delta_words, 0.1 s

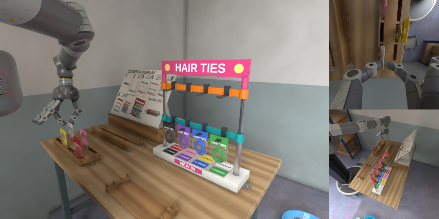R -475 275 854, -3 99 -16, -68 -13 -72, 12, tips 0 -19 176, 30 123 159, 0 17 178, -30 122 159. Base. Camera 375, 0 25 97, 100 1 0

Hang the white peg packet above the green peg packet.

R right 0 close 6t500505500i500502498m500495500r500503497 B500500500
